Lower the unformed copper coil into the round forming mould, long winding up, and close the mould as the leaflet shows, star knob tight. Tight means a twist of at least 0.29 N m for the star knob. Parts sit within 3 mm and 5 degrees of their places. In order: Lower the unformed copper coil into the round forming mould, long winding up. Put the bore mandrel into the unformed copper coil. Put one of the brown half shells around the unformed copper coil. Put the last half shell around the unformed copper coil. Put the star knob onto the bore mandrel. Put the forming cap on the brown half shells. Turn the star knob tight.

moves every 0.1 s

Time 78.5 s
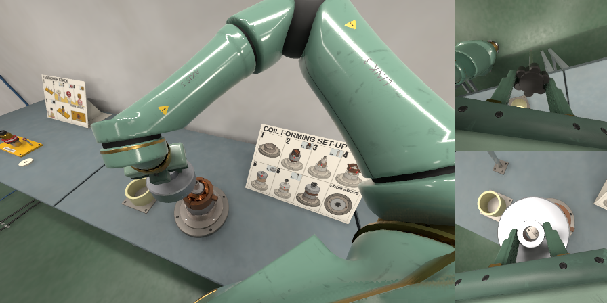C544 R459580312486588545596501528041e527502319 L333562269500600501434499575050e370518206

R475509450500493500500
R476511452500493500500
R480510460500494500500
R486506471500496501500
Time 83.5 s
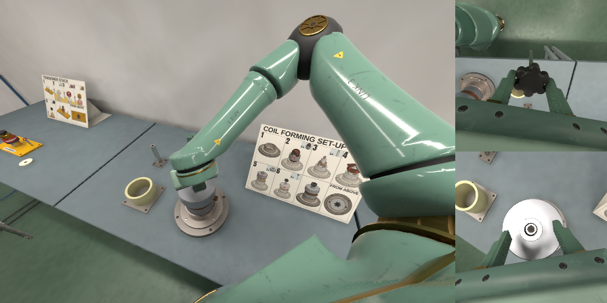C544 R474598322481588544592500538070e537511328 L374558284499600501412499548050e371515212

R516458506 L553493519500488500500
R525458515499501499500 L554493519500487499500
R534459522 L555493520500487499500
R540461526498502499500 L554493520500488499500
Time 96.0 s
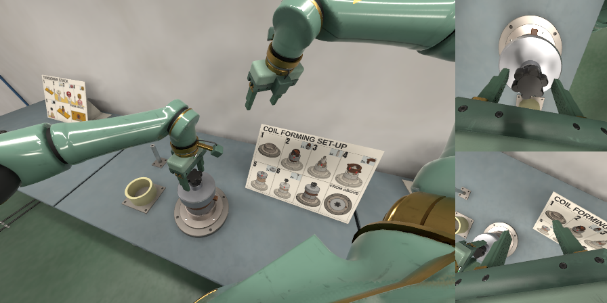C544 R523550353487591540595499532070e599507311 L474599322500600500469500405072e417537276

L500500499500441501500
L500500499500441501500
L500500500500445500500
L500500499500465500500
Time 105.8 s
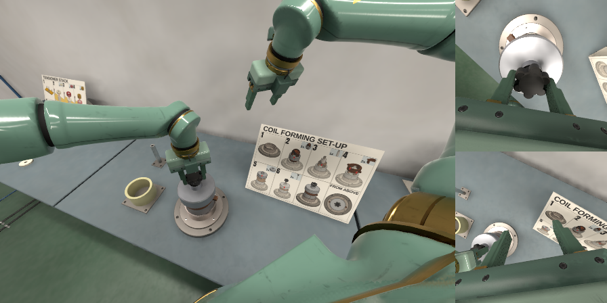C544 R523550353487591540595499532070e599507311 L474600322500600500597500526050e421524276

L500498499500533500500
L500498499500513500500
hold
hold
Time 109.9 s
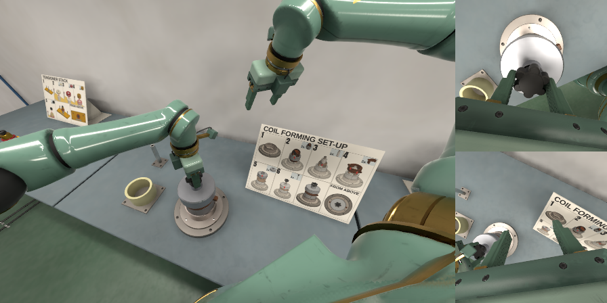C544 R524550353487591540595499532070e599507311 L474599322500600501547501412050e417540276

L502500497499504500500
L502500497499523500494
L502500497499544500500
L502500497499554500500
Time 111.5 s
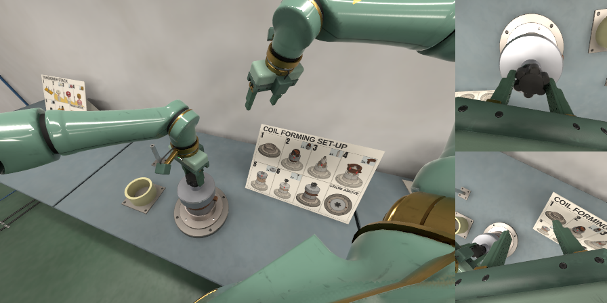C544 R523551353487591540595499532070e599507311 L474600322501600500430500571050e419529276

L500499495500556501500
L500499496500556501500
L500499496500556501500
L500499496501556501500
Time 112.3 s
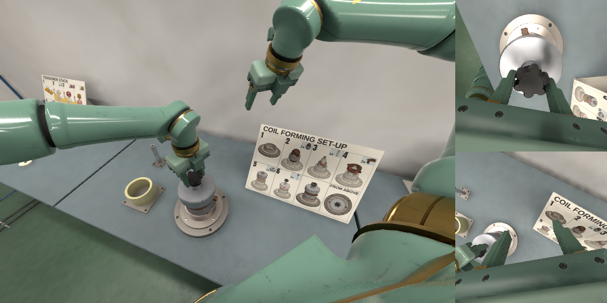C544 R523550353487591540595499532070e599507311 L474600322500600500574500567050e421525276

L500499497500556500500
L500499497500556500500
L500499497500552500500
L501499498500534500500
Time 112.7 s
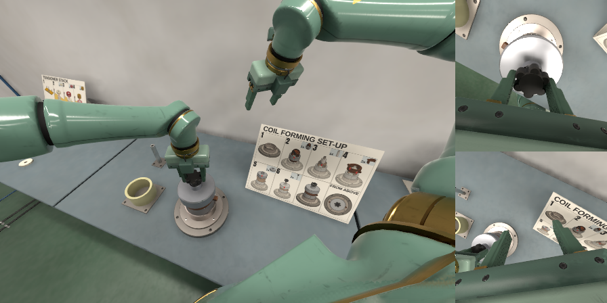C544 R523550353487591540595499532070e599507311 L474600322499600500600501498050e421523276

hold
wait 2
L500499499500500500500
hold
hold
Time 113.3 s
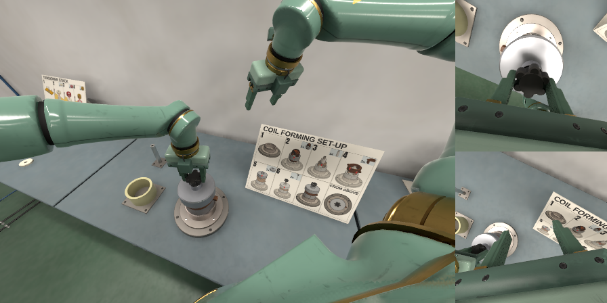C544 R523550353487591540595499532070e599507311 L473600322499600500600501494050e422523276

hold
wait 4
L500499499500501500522
L501499499500499500500
L501499498500478500500
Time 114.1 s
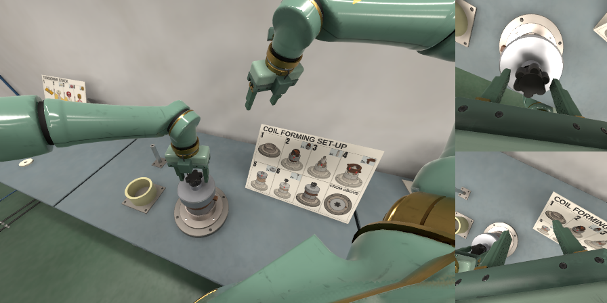C544 R523550353487591540595499532070e599507311 L474600322500600500600500494072e422523276

L500499499500455500500
L499500500500443500500
L500500500500441500500
L500500499500441500500
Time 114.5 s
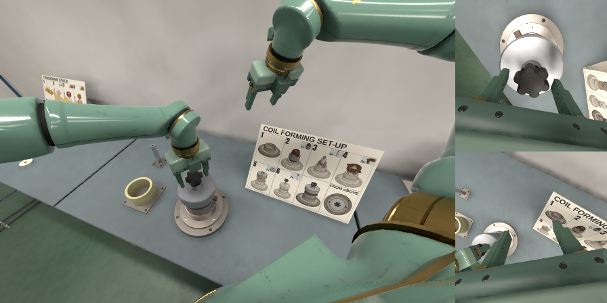C544 R523550353487591540595499532070e599507311 L474600322499600500577501564072e421524276

L500499499500441500500
L500499500501441500500
L500500500501441500500
L500500499500441500500
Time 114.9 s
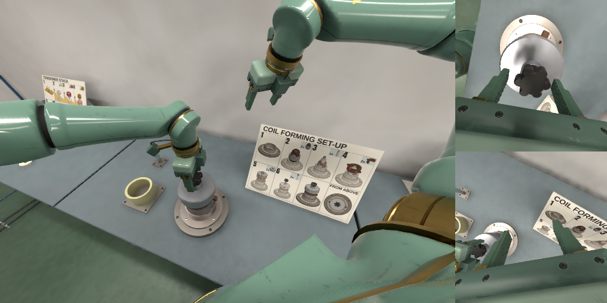C544 R523550353487591540595499532070e599507311 L474600322500600500500500600072e421525276

L500500499500441500500
L500499500500441500500
L500499500500442500500
L500500499500441500500
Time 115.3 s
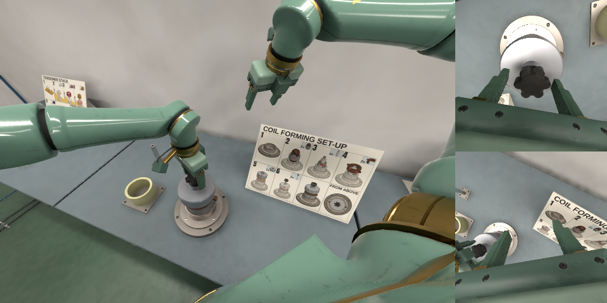C544 R523550353487591540595499532070e599507311 L474600322500600500424500565072e420527276

L500500499500441500500
L500500500500441500500e497508500
L500500500500441500500
L500500499500441501500
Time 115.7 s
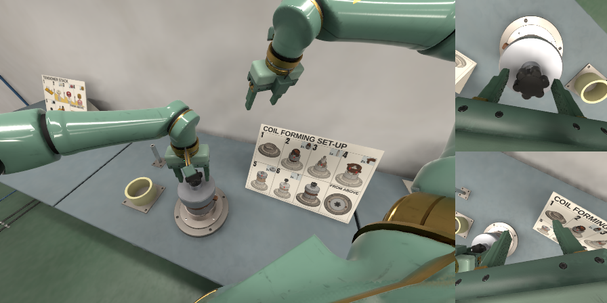C544 R523550353487591540595499532070e599507311 L474600322500600500401500483072e419530276

L500499499500441501500
L500499499500441500500
L500500500500441500500
L500500499500441500500
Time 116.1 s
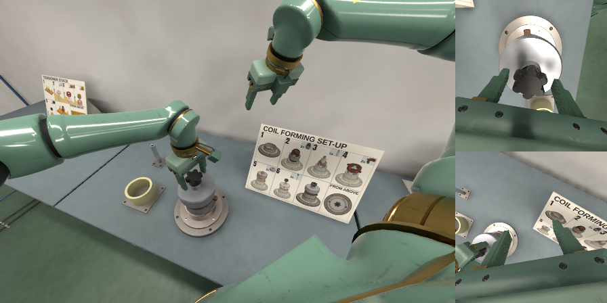C544 R523550353487591540595499532070e599507311 L474600322500600500450500414072e418533276

L500500500500441500500e498512500
L499500499500441500500
L500500499500445500500
L500500499500464500500
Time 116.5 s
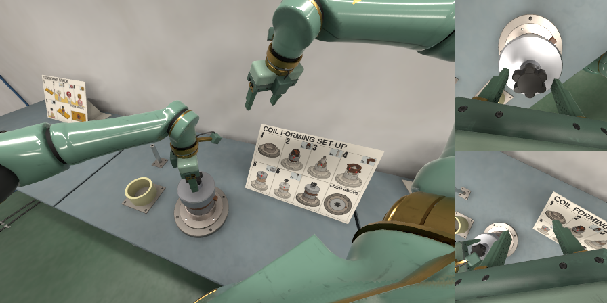C544 R523550353487591540595499532070e599507311 L474600322500600500532500405072e417537276

L500500500500486501473
hold
L501499499500500500500
hold
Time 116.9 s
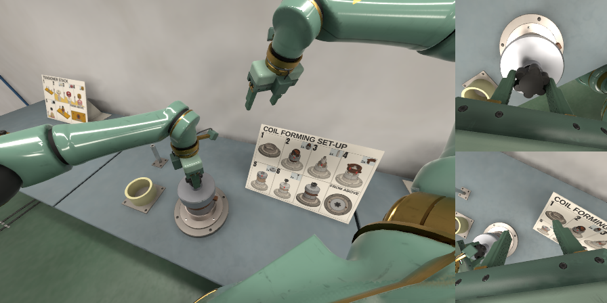C544 R523550353487591540595499532070e599507311 L473600322499600500544501410050e417538276

L501499498500505500500
L501499498500525500494
L501499498500546500500
L502499497500557500500
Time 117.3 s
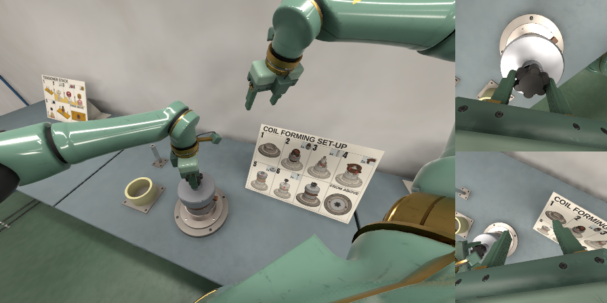C544 R523550353487591540595499532070e599507311 L473600322499600500512500401050e417536276

L502499497499559500500
L502499497499560500500
L502499497500560500500
L501499496500560500500
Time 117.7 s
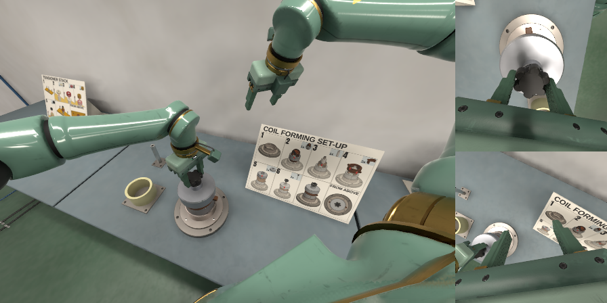C544 R523550353487591540595499532070e599507311 L473600322500600500433500426050e418532276

L501499496500560500500
L501499496500559500500
L501499496500559500500
L501499496500560500500
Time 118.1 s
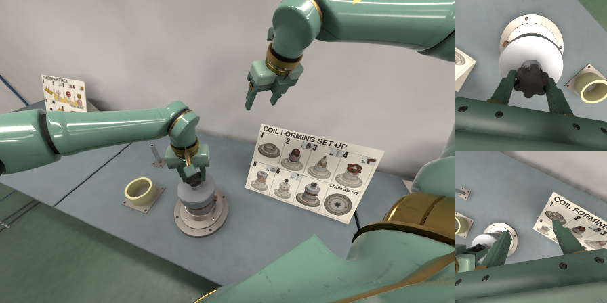C544 R523550353487591540595499532070e599507311 L474600322500600500400500503050e419529276

L500499496500560501500
L500499496500560501500
L500499496500559501500
L500499496500559500500
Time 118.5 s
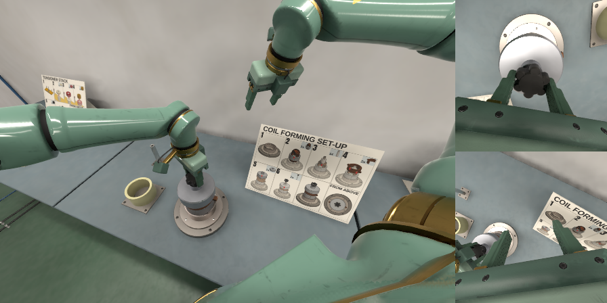C544 R523550353487591540595499532070e599507311 L474600322500600500437500578050e420527276

L499499496500557500500
L499498497500547500500
L499498497501536500500
L499498497501530500500
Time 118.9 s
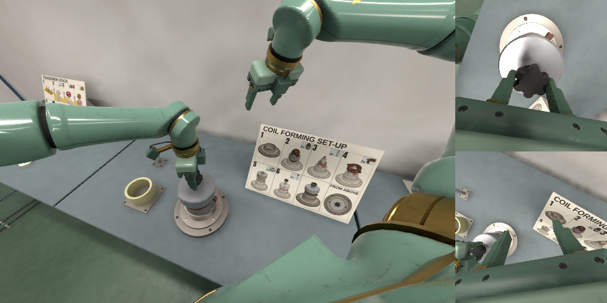C544 R523550353487591540595499532070e599507311 L474600322500600500501500600050e421525276

L499498497501529500500
L499498497501529500500
L499498498501529500500
L500499498500500500500
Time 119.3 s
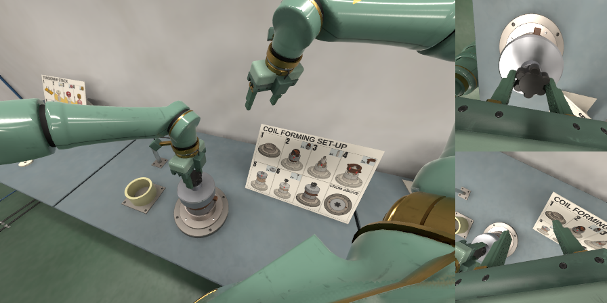C544 R523550353487591540595499532070e599507311 L474600322500600499540501592050e421524276

hold
hold
hold
hold
L500499498500500500500
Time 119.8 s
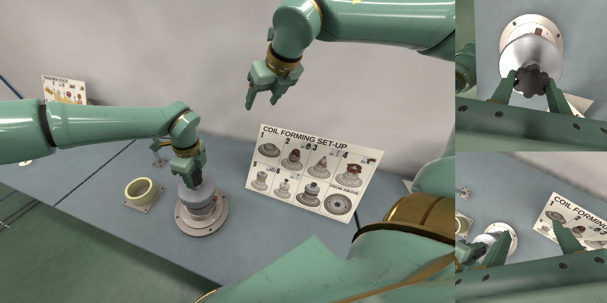C544 R523550353487591540595499532070e599507311 L474600322500600500531500595050e421525276

L500499498500507500500
L500499498500513500500
L500499498500511500500
hold
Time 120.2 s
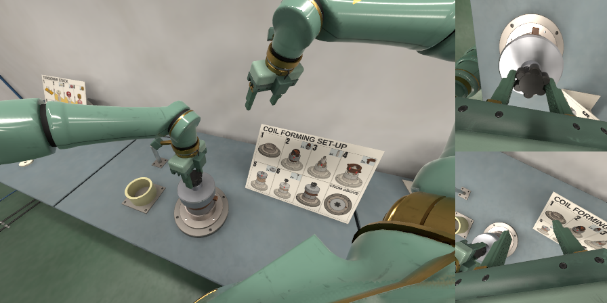C544 R523550353487591540595499532070e599507311 L474600322500600500541500591050e421524276

hold
L500499498500503500531
hold
hold
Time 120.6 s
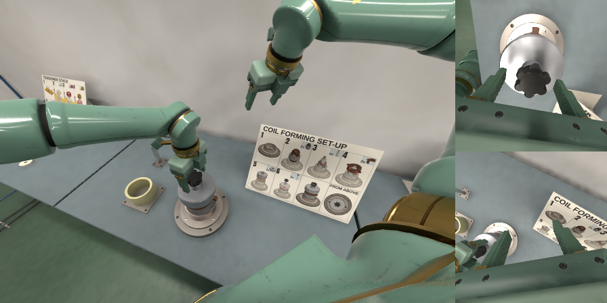C544 R523550353487591540595499532070e599507311 L474600322500600500542500591081e421524276

L499500500
hold
L500499500
L500497499
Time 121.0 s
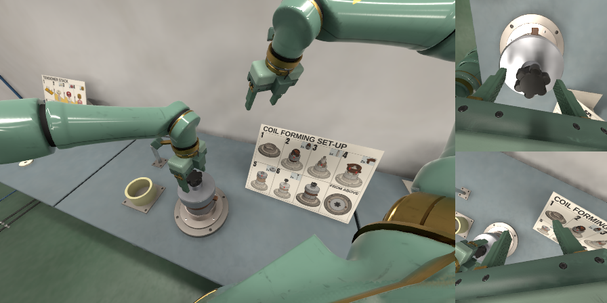C544 R523550353487591540595499532070e599507311 L474600322500600499543501590081e421524276

L500488499
L500477500
L500467500
L500461500
